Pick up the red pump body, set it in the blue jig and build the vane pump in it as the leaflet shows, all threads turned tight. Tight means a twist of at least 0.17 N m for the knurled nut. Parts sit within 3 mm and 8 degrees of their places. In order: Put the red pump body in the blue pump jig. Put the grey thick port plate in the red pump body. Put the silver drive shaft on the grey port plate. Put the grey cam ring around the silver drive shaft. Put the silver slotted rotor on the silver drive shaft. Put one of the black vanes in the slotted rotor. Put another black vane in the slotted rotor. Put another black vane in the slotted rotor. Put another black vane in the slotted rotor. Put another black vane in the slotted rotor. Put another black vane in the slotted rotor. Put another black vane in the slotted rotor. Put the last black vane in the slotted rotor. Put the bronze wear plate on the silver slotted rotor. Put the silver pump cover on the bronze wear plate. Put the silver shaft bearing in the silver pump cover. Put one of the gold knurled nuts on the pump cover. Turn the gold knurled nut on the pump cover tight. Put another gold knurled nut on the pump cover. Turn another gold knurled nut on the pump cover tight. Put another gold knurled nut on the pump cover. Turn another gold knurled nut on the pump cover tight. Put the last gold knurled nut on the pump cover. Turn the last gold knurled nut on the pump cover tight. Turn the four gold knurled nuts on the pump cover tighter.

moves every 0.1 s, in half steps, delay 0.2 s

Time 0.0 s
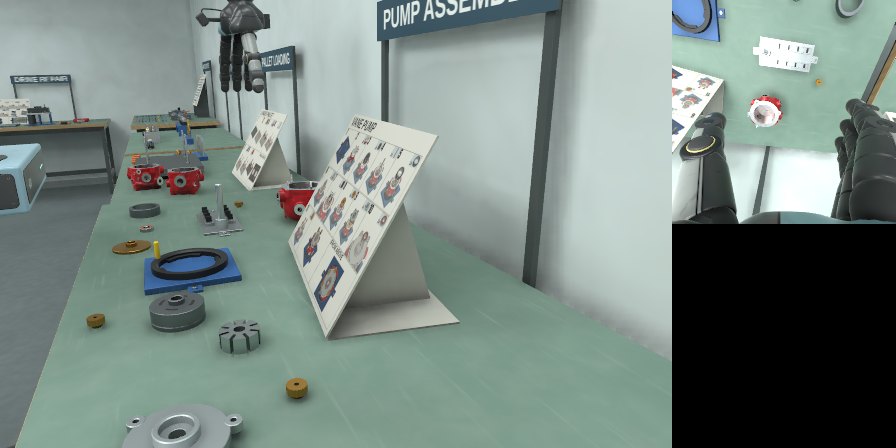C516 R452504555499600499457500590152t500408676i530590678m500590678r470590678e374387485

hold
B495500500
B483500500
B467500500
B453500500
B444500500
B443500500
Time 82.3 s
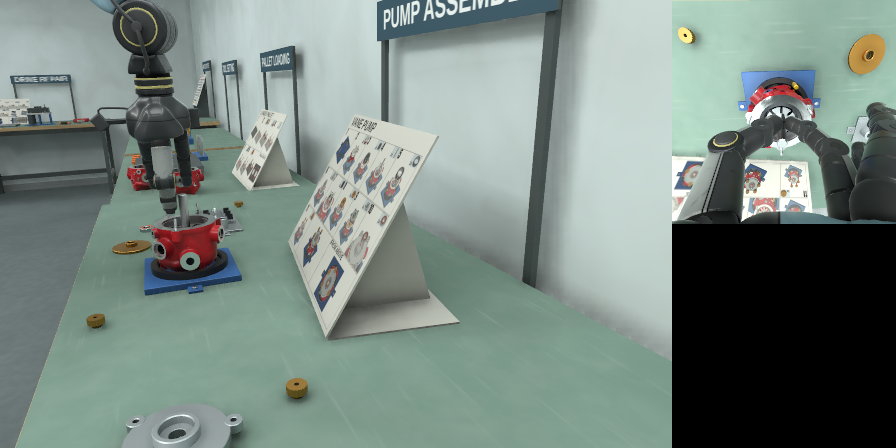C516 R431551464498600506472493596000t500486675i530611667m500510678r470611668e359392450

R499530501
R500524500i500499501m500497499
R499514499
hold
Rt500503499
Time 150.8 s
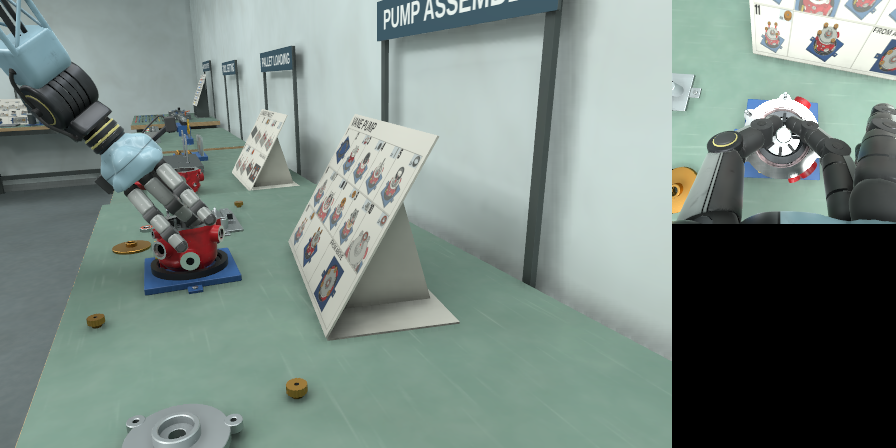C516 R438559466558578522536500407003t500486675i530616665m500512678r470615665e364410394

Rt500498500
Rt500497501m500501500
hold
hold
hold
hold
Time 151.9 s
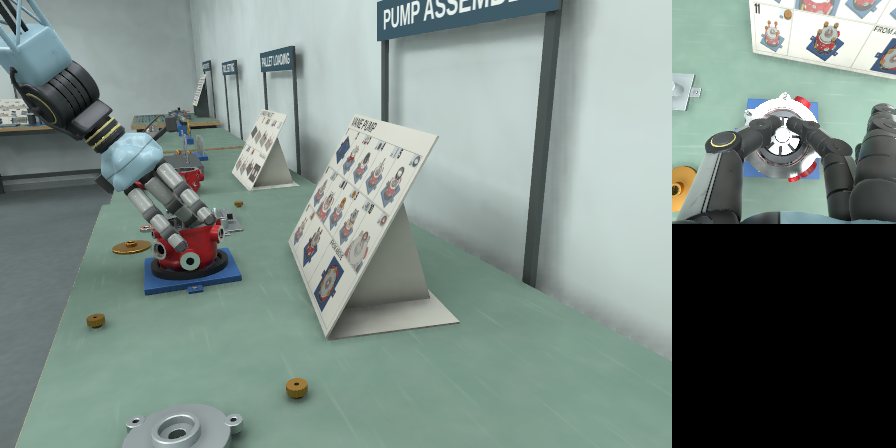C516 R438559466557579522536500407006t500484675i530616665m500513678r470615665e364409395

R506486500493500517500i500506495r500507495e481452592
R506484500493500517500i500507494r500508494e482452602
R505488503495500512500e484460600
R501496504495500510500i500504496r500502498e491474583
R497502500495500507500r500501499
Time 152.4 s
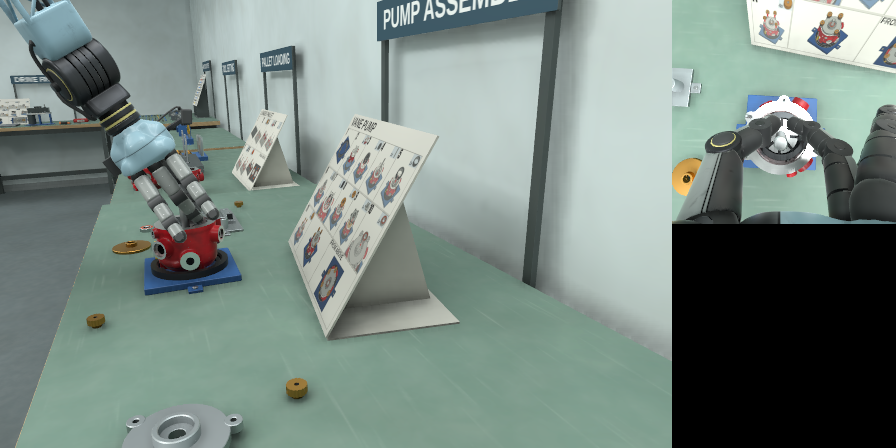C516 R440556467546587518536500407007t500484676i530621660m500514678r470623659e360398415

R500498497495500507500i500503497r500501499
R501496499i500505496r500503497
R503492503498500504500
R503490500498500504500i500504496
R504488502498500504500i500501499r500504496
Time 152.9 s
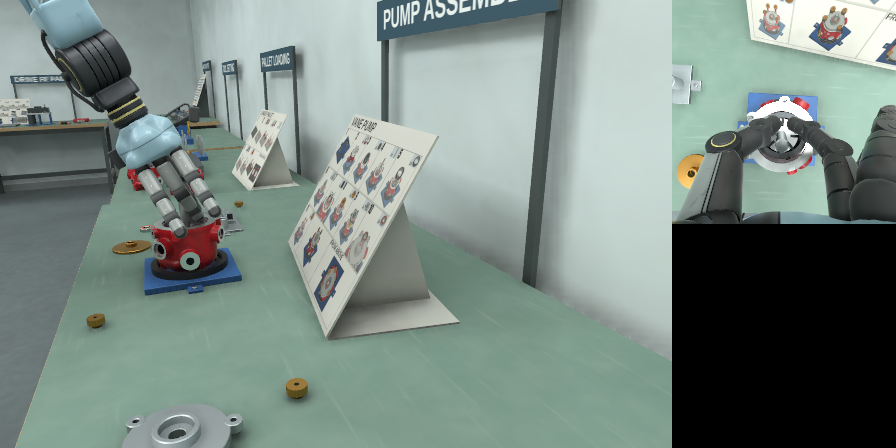C516 R440556467541590516536500407007t500484676i530623659m500514678r470622659e358394431

R503494503498500504500r500504496
R501500501497500505500
R500502500497500505500
R500498503497500505500
R500494500497500505500
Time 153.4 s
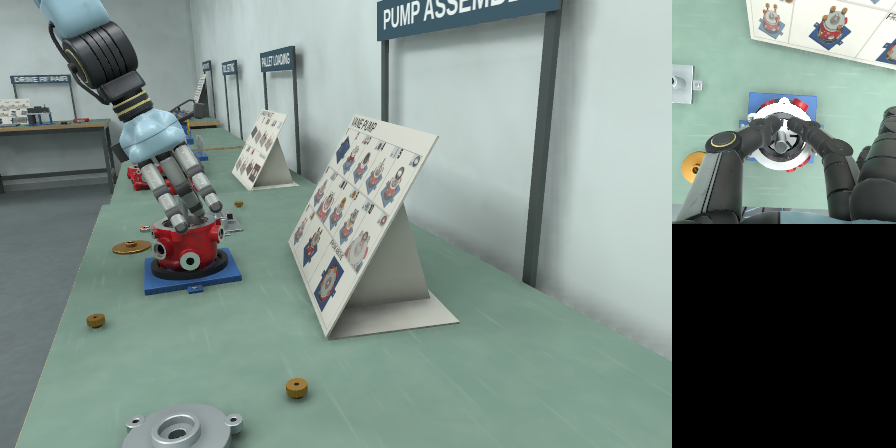C516 R440554467537592515536500407007t500484676i530625657m500514678r470622659e357391444

R501492499497500505500
R503488500e492496545
R503488503498500507500e493498546
R505488503495500510500
R504490502494500514500
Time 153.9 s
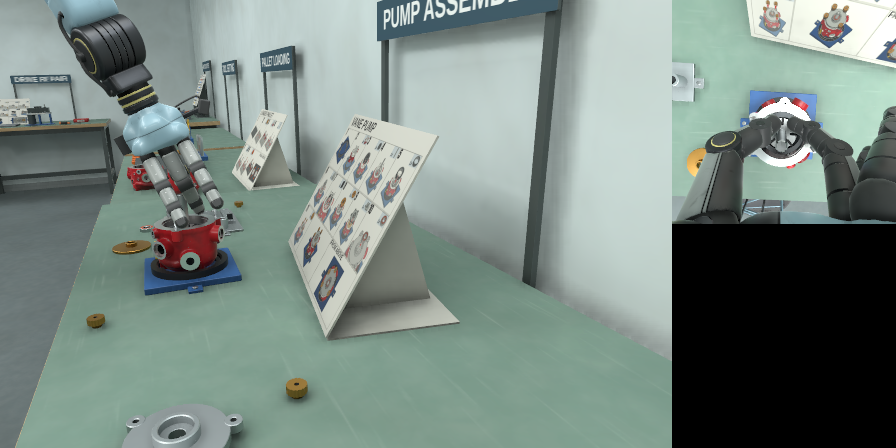C516 R441552467534593513536500407007t500484676i530625657m500514678r470622659e355390456

R504488502495500512500
R503488500495500512500
R503488500492500515500
R504482502490500522500
R504478502488500529500
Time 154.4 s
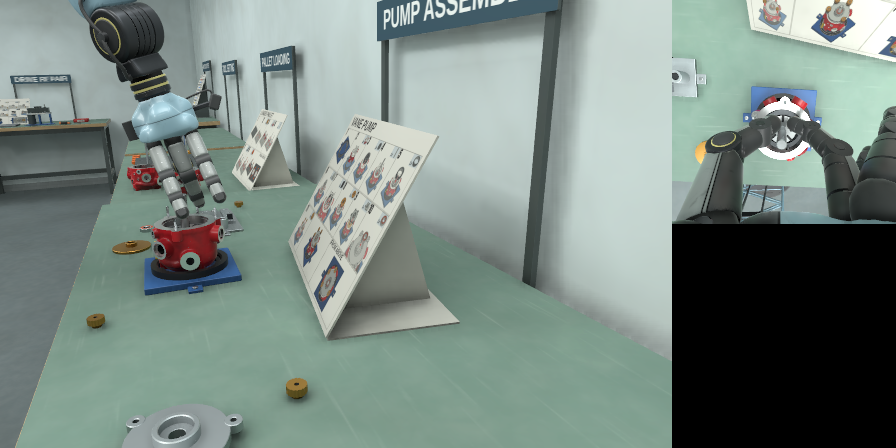C516 R441549467523597510536501407007t500484676i530625657m500514678r470622659e354391467

R506478500487500530500
R506482500489500526500
R504490502493500517500
hold
R500502500499498501500
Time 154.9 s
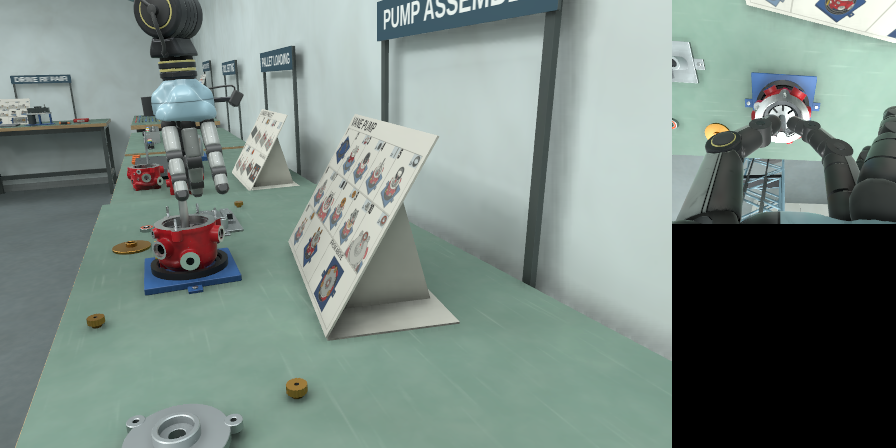C516 R442544467502600501536500407007t500484676i530625657m500514678r470622659e358394477

hold
hold
hold
R495492521t500498500m500502500
R487486546
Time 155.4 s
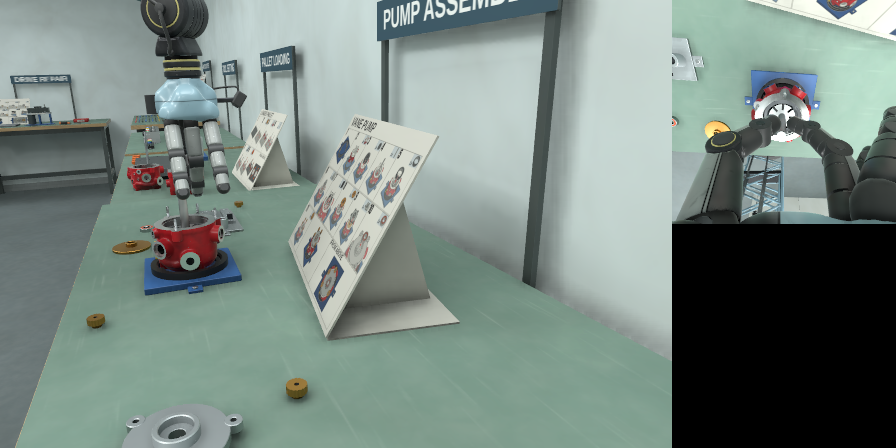C516 R442544467500600500537500407007t500484676i530625657m500514678r470622659e359395479

R480490585
R474504612500502500500
R471518630
R468526633
R469534630
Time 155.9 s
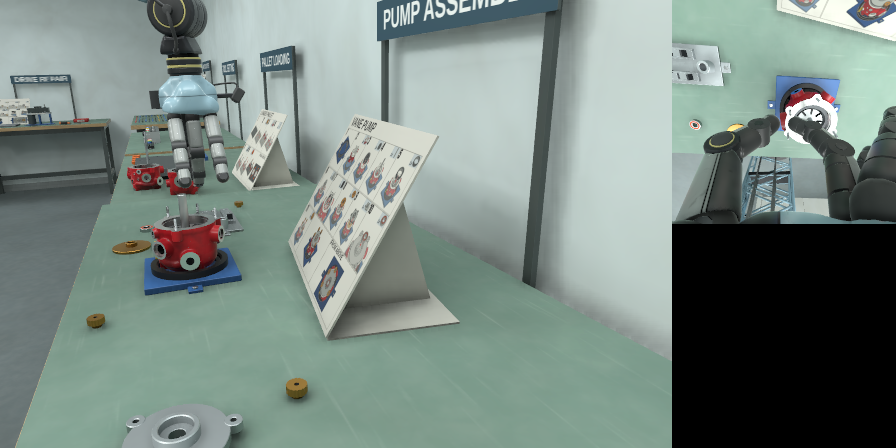C516 R438543485500600500536500407010t500482676i530625657m500516678r470622659e354394483

R470540629
R469548627501502501500
R470556623
R472568613
R478574598
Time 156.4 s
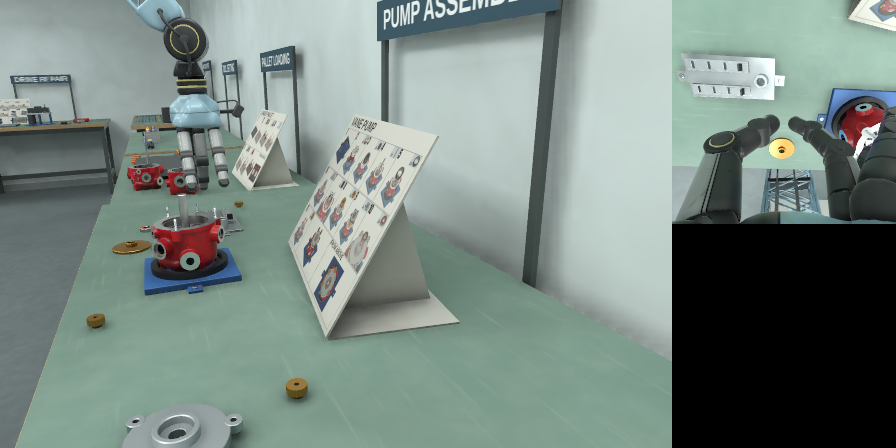C516 R430553518500600499535499406011t500482676i530625657m500516678r470622659e353399499

R483570568
R492558539
R496538514
R500520503
R501508499
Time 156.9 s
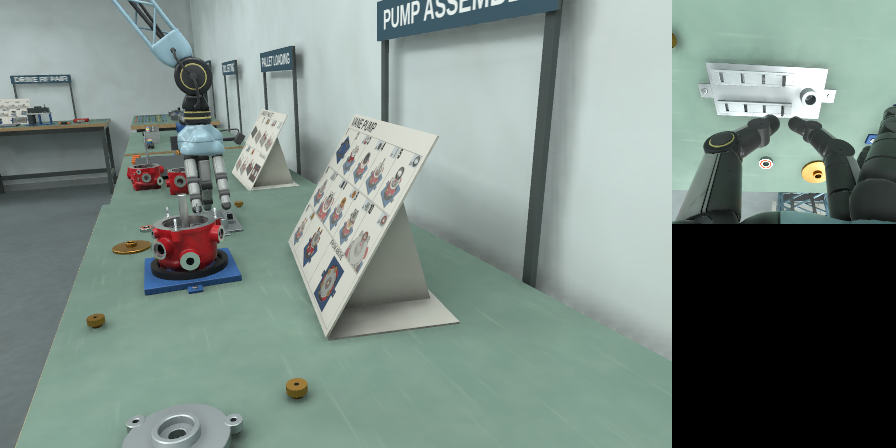C516 R426570537499600499535499406011t500482676i530625657m500516678r470622659e357410514

hold
hold
hold
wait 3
R500510500
R499522501
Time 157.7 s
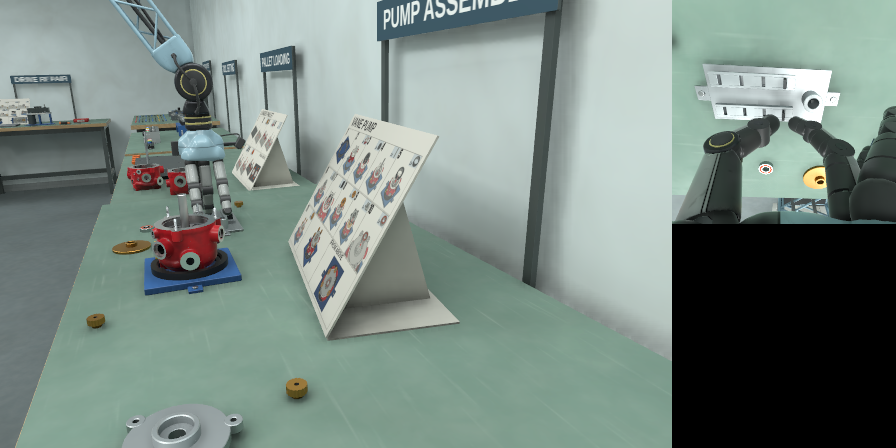C516 R426572537500600500535500406011t500482676i530625657m500516678r470622659e359411515

R499528501
R499522499
R500512497501500499500
hold
hold
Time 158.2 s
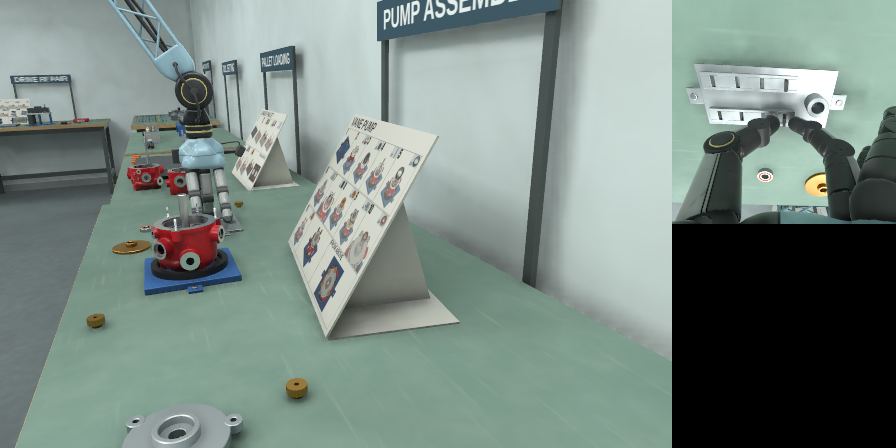C516 R426577537500600500535500406011t500482676i530625657m500516678r470622659e361413517

hold
Rt500501500m500498500r500503497
R500500500500498500500t500504500m500495500
hold
R500500500500502500500t500504500m500495500r500503497
Rt500504500m500495500
Rt500504500m500495500
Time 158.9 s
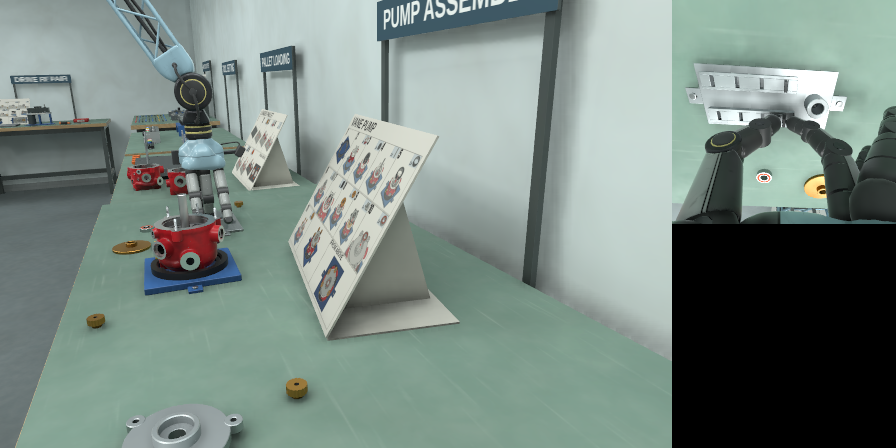C516 R426577537500600500536500407005t500485676i530625657m500512678r470621660e362413516

Rt500501500i500498501m500498499r500503497
Ri500497503m500498498r500502498
R500496500t500500499i500495504r500501499
R500492500
R500486500
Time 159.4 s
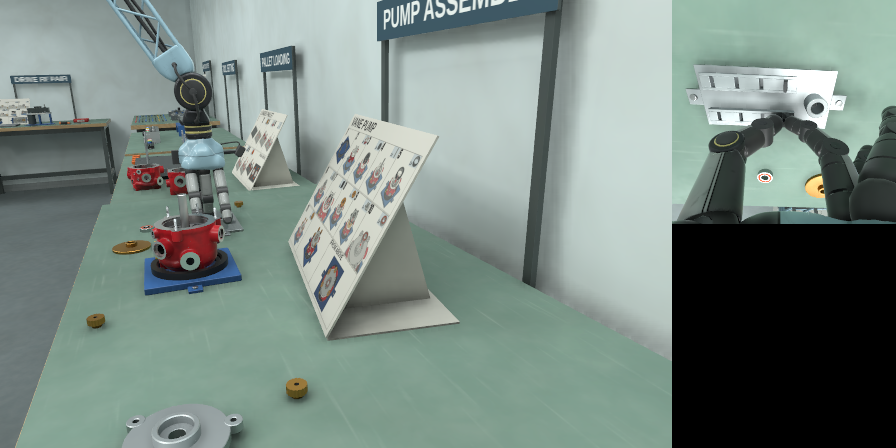C516 R426577537500600500534500406001t500486676i530623658m500511679r470620661e361413516

R500486500i500498501r500502498
R498490504
R497498508
R498506507
R499512501
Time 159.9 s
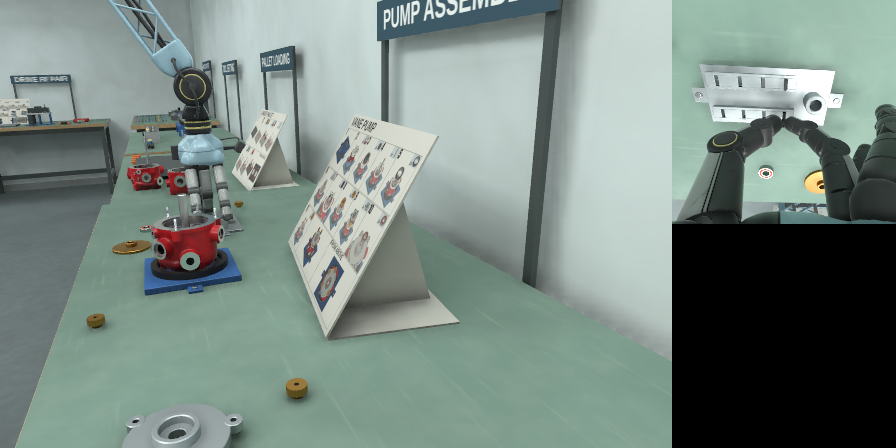C516 R426574537500600500534500406001t500486676i530618662m500510678r470617663e360412516

R499510499
R500502500
R500490500
R500480500
R500482500
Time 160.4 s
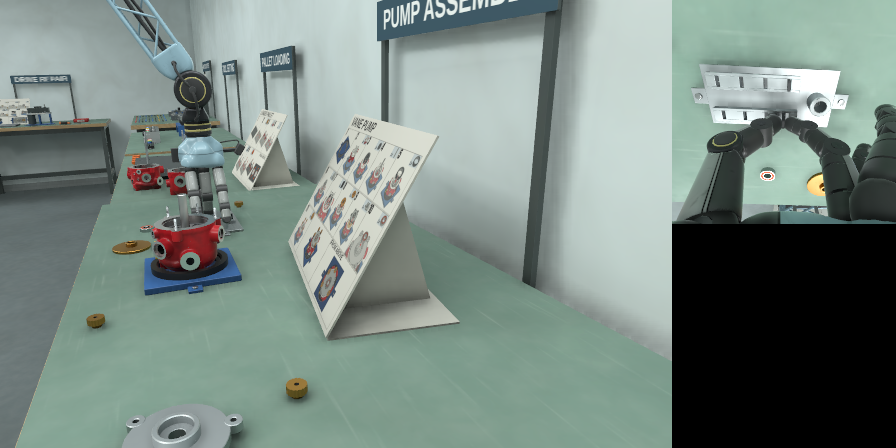C516 R426576538500600500534500406001t500485676i530618662m500510678r470616664e360413517

hold
R500500500
hold
Ri500500501m500499500
R501490499t500503499i500498502m500498500r500503497
